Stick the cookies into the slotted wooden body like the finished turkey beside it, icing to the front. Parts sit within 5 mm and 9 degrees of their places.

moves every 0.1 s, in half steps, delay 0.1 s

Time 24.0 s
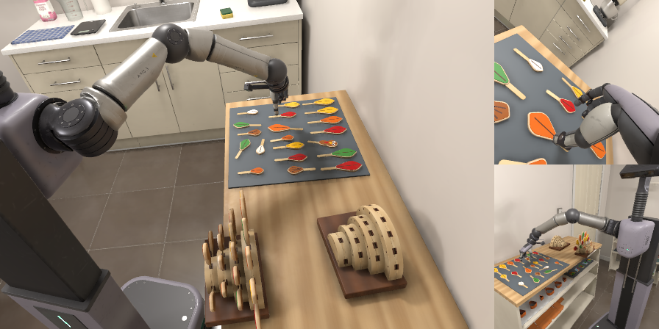C542 R510654488500600500521500598037t513506605i513573605m505537563r492534555e446576445

hold
hold
hold
hold
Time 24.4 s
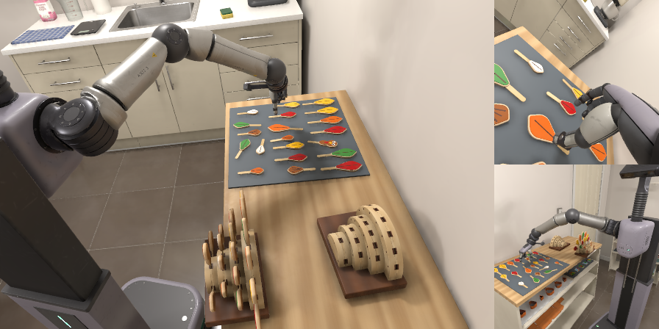C542 R510654489500600500521500598037t513506605i513573605m505537563r492534555e446576445

hold
hold
R490562497500498500500
R485616495500496500500
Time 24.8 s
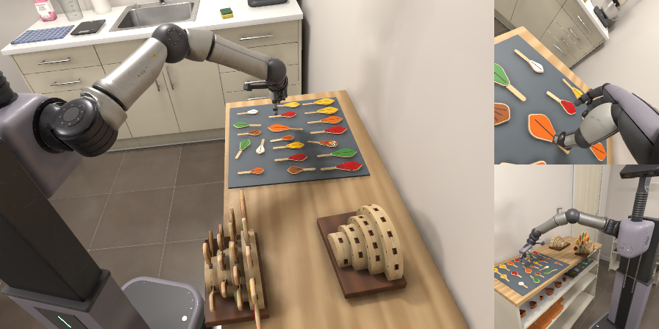C542 R511654489500600500521500598037t513506605i513573605m505537563r492534555e446577445

R486626493
R491592496e515560501
R495550497
R495526497
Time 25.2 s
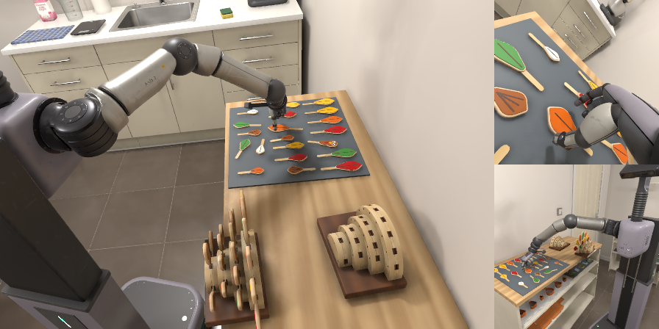C542 R509672488500600500520500598037t513506605i513573605m505537563r492534555e449587445

R496514498
R498510499
hold
hold
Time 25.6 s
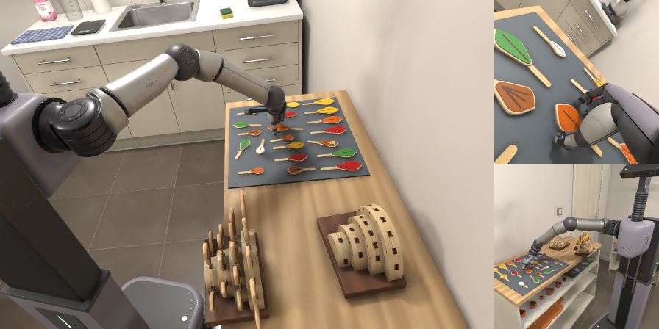C542 R509675488500600500520500598036t513505605i513572605m505537563r492534555e450588445

hold
Rt499500500
R499502497i499501500
R499500497
Rt500504500i500495500
hold
R498498499
Rt500504500i500495500
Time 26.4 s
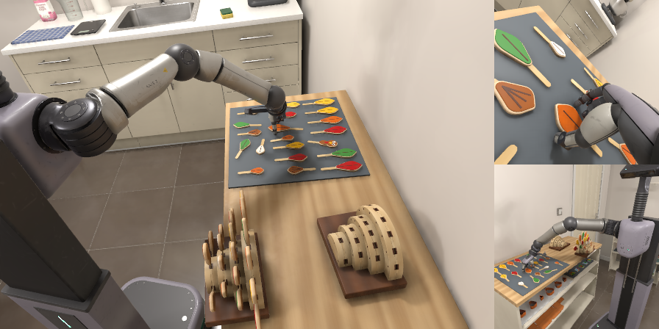C542 R509675488500600500520500598033t513507605i512570605m505537563r492534555e450588445

Ri500495500
Rt500504500i500495500
Rt500504500i500495500
Rt500504500i500495500
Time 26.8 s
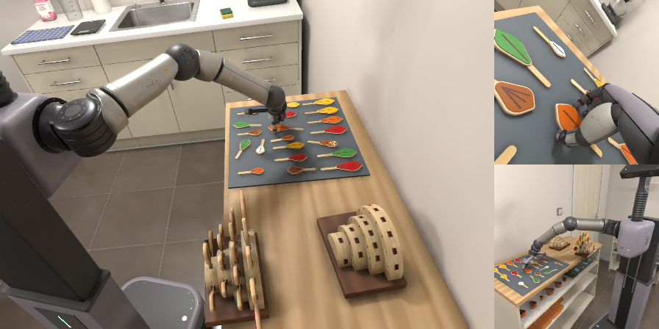C542 R509675488500600500520500598027t513511605i512566605m505537563r492534555e450588445

Rt500501500i501498500
Rt500505499i501494499m500500499r500500499
Rt500510498i501490498m500500497r500500497
Rt500511498i501489498
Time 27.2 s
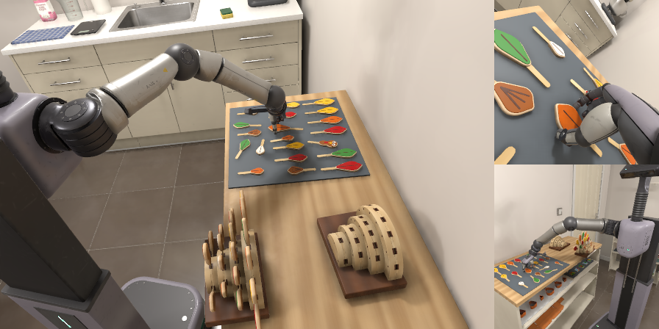C542 R509675488500600500520500598026t513512604i513564605m505537562r492534554e450588445

Rt501512498i501488498m500500497
Rm500500497r500500498
Rr500500498
Rm500500497r500500498
hold
Rm500500497r500500498
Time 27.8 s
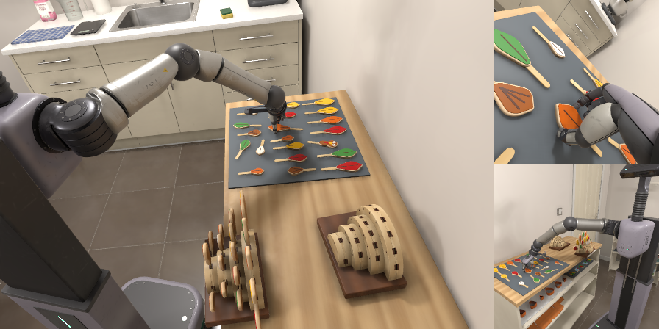C542 R509675488500600500520500598024t513513604i513564605m505537556r492534551e450588445

hold
R498494499
R498486499m500501498r500501498
R498474499
R498462499
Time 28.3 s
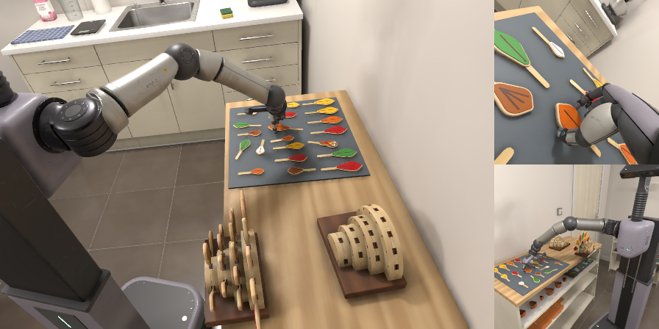C542 R509673488500600500520500598025t513513604i513564605m505538553r492535548e450587445

R498452499
R498448495498498499500r500501499
R501448480490490497500
R504452462481480497500
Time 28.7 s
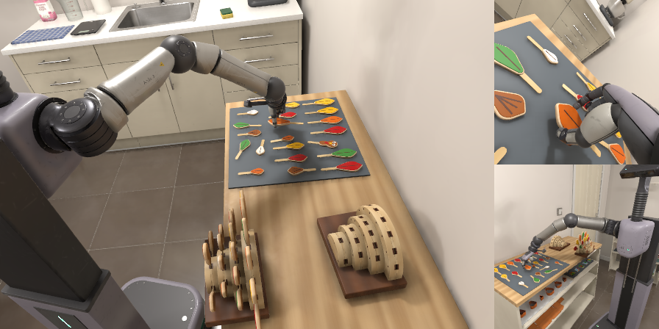C542 R509666487500600499518501598025t513513604i513564605m505538553r492536547e448582445

R507458445469470495500
R510464436461462494500e493500505
R511468429455456491500
R511468425453452492500
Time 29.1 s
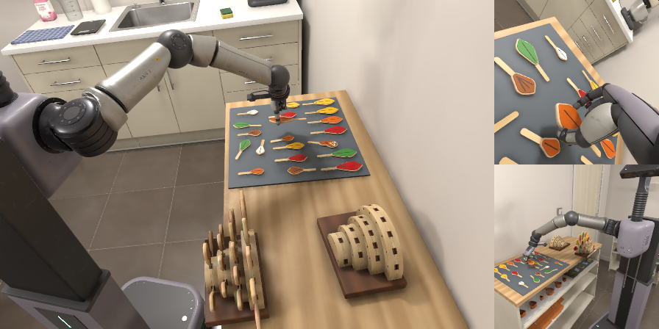C542 R511660477506598480500520598025t513513604i513564605m505538553r492536547e447580445

R513466421453452492500
R514466413453452492500
R516464405453452492500
R516464401451452491500e490498506
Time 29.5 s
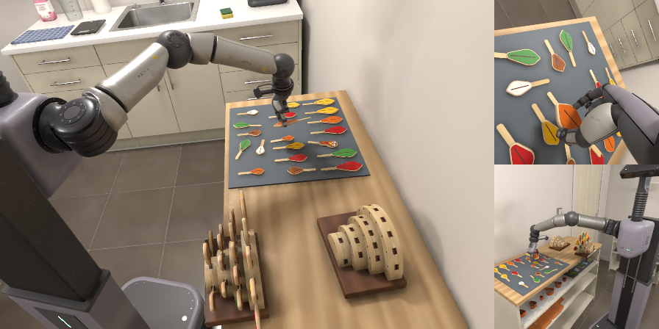C542 R514655463518589459476545586025t513513604i513564605m505538553r492536547e447580446

R517462394451452491500e487498509
R517462390451452491500e486498511
R518462384453452492500e483498512
R521462378453454492500
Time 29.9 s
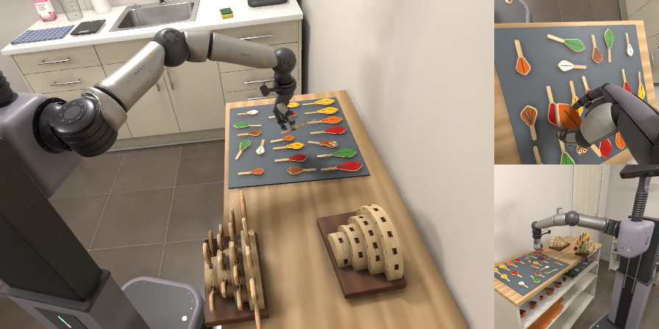C542 R518649445536575444458566562025t513513604i513564605m505538553r492536547e444579447

R522460377453452492500
R523460373453454492500
R524460371450452493500
R525462369451452491500e487502509
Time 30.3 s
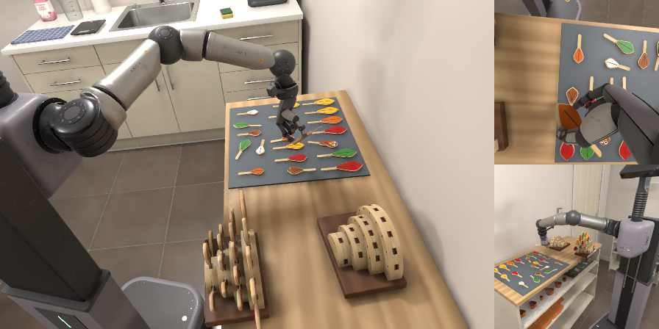C542 R522642425555557439449581530025t513513604i513564605m505538553r492536547e442577448

R526464368451452491500e489504508
R526462368453452492500e497496501
R527462366453452492500e509476487
R529464367453454492500e518460473
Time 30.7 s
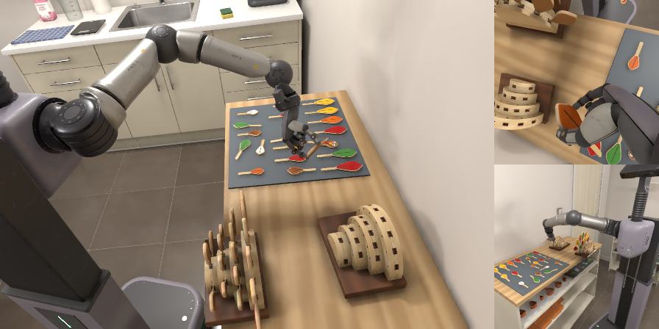C542 R528636404573538443450586494025t513513604i513564605m505538553r492536547e441576449

R530466369451452491500e528454462
R531470372451452491500e535460457
R531472377453452492500e539474457
R533474380453452492500e545494460
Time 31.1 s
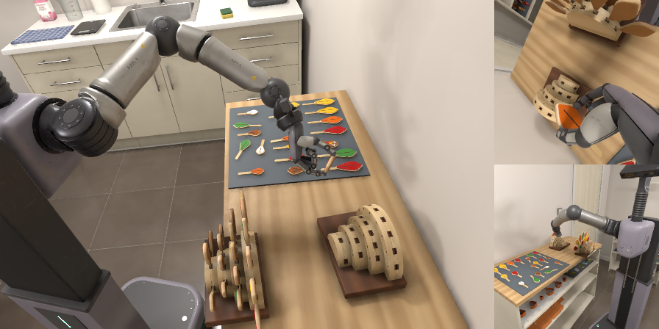C542 R534630383588521457460582459025t513513604i513564605m505538553r492536547e446570442

R534476383453452492500
R534478387453452492500
R533480394453452492500e554576478
R535482399453452492500e555612480
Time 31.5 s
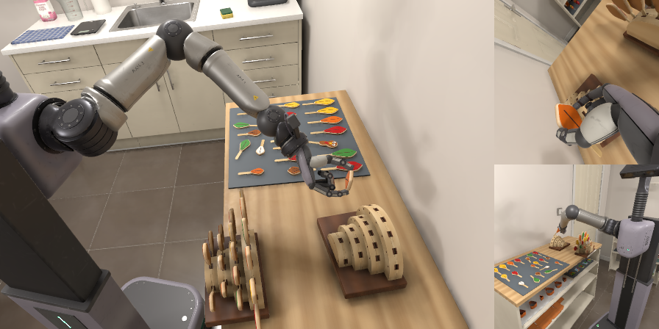C542 R540626365597508478479568430025t513513604i513564605m505538553r492536547e454574437

R538484403454450493500e556646472
R541488404456452494500
R548488408461458494500e552664428
R552494414467464495500e545640411
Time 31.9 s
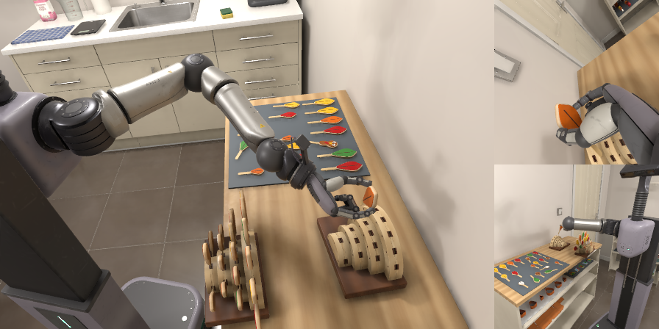C542 R547624350600501503502549413025t513513604i513564605m505538553r492536547e463598431

R555498431478476495500
R551504452e529556425
R542508474e516534450
R531510491e506528470
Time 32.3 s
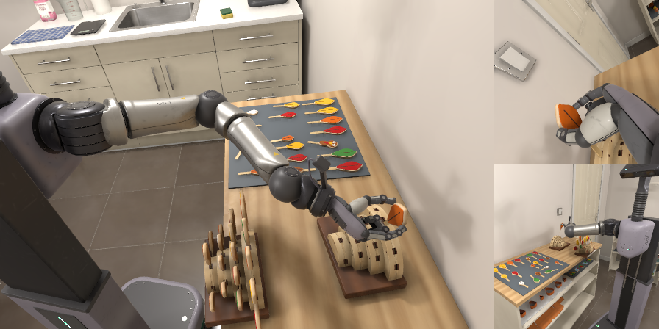C542 R556625341599500513512540409025t513513604i513564605m505538553r492536547e467611419

R518508500e504514484
Re502508492
hold
hold
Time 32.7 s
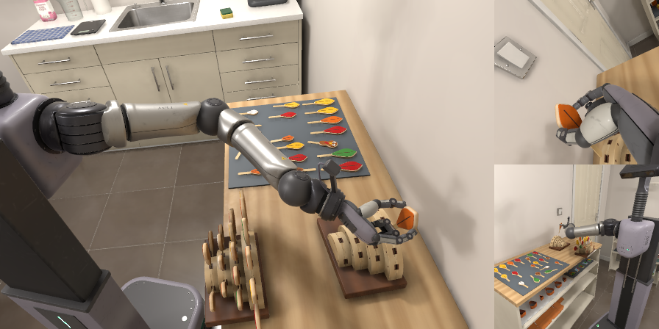C542 R559626341599500513512540409025t513513604i513564605m505538553r492536547e468613417

hold
R499508502
R501516503
R503522504498500499500
R503520504
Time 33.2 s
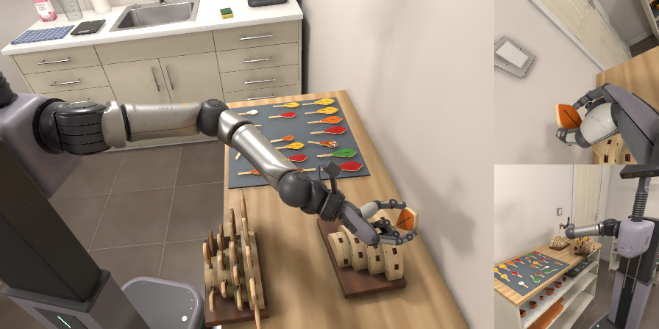C542 R559628341599500513512540409025t513513604i513564605m505538553r492536547e467614417

hold
hold
hold
hold
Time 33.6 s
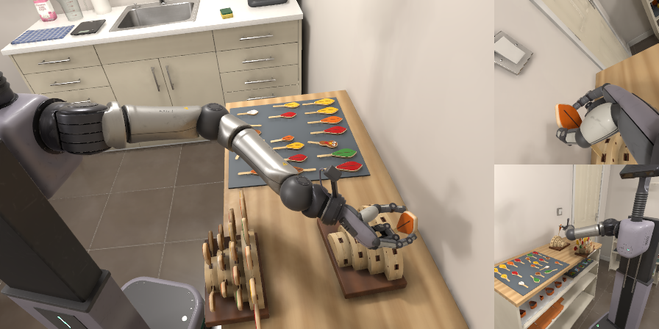C542 R559630341599500513512539409025t513513604i513564605m505538553r492536547e467616417

R498504504
R496508507
R496510507501502498500
R496510507
R497506505
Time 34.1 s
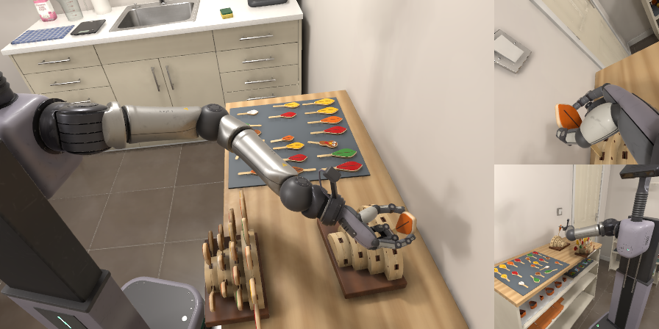C542 R559631342599500512512539409025t513513604i513564605m505538553r492536547e467617417

R498504504500500500500
hold
hold
hold
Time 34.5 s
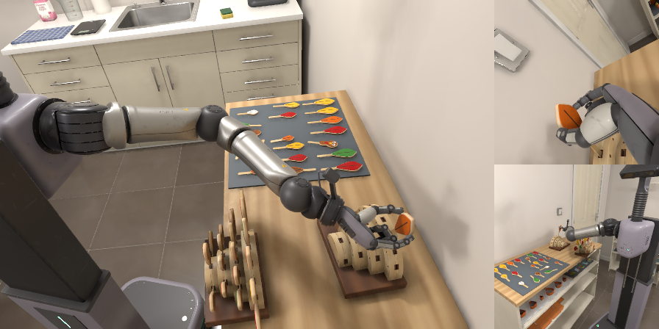C542 R559632342599500512511539409025t513513604i513564605m505538553r492536547e466617417

R497508505
R497518510499498502500
R497526514
R497528514
R496522512
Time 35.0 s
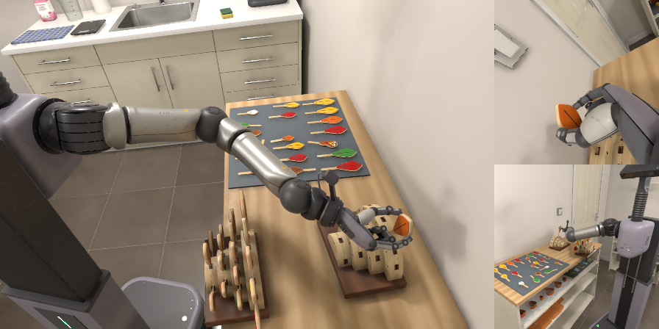C542 R559635344599500513512539409025t513513604i513564605m505538553r492536547e465620418

R496514507t501508499i501491499
Rt500503500i500497500
R497502501t500499500i500501500
R498500499t500498500i500502500
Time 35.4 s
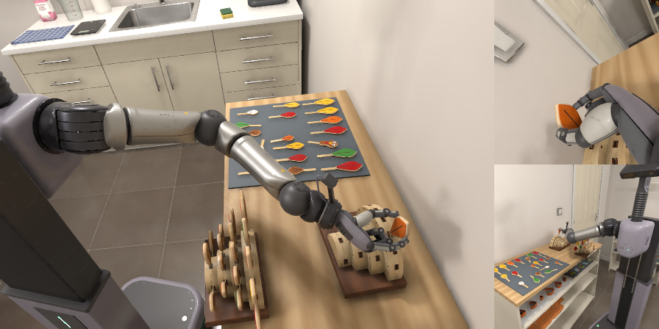C542 R559638345599501513512539409026t513513604i512564605m505538553r492536547e465621418

Rt500497500i500503500
Rt500497500
Ri500502500
Rt500499500i500502500m500499503r500499503
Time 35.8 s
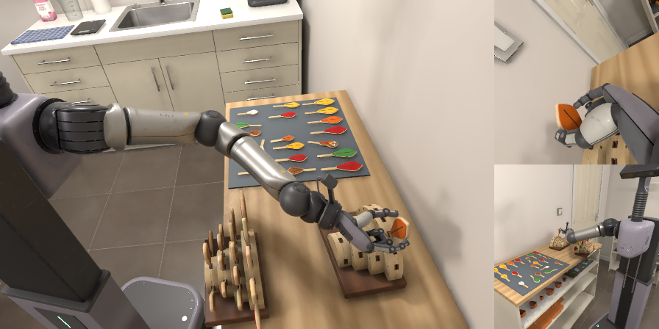C542 R559638345599501513512539409030t513510604i512567605m505538553r492536547e465621418

Rm500500505r500499504
R496494498m500500505r500500505
R495490497m500500505r500499505
R487484494m500500504r500499504
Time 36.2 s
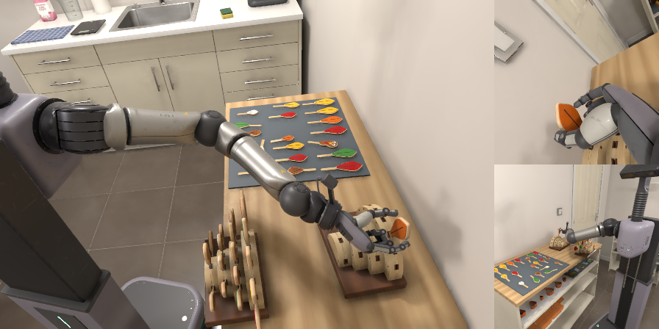C542 R559638345599501513512539409032t513509604i512569605m505538558r492535551e465621418

R477482493m500499504r500499503
R459484493r500500502e494494517
R443488498502500501500e488494528
R434494507513500509500r500500501e492468538
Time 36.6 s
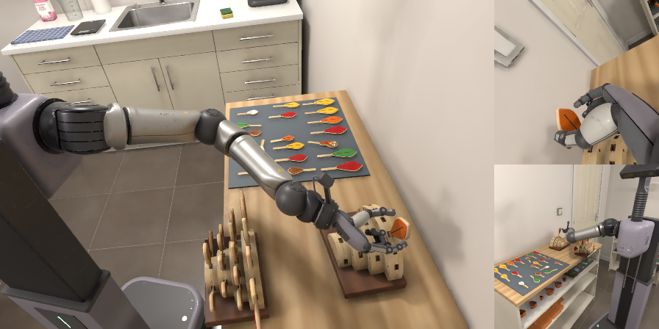C542 R555636343599501513512539409031t513509604i512569605m505537562r492534555e464620420

R435500519527502518500t499499500i500502500e502434541
R444502523540504527500
R454506524550506534500t500499500
R464506522555508537500
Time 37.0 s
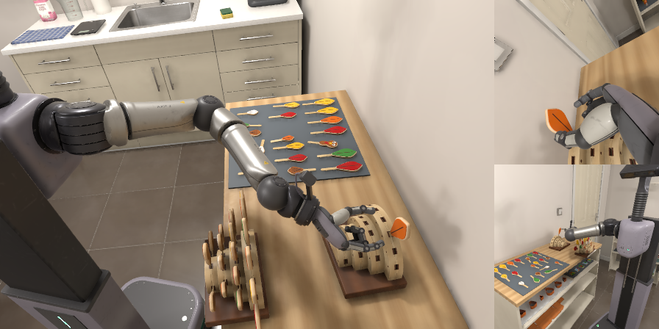C542 R545636346599508513506553416032t512508604i512570605m505536562r492534556e465607426

R469508522556510539500
R473508522556512539500
R474508525556516539500
R476508526555518541500
